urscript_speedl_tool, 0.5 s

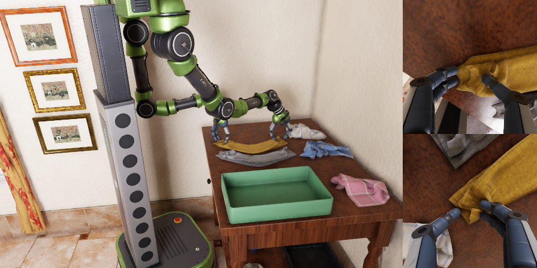R 385 749 1468, 1 100 0, -100 1 6, 34, tips 0 -26 145, 12 26 146, -12 25 147. L 68 761 1496, 0 100 -1, 69 -1 -73, 42, tips 0 30 146, 12 -30 147, -12 -30 147. Base. Camera 1542, -2 43 90, 100 5 0

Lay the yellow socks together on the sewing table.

speedl(in_tool([0.037, -0.003, -0.088, -0.02, 0.00, 0.04]), a=5) # right
rq_move(167) # right
set_thumb([0.000, 0.000, 0.000]) # right
set_index([0.000, 0.000, 0.000]) # right
set_middle([0.000, 0.002, -0.002]) # right
speedl(in_tool([0.002, 0.000, -0.030, 0.01, 0.00, -0.11]), a=5) # left
rq_move(166) # left
set_thumb([0.000, 0.000, 0.000]) # left
set_index([0.000, 0.000, 0.000]) # left
set_middle([0.000, 0.000, 0.000]) # left
set_base([0.000, 0.000, 0.000])
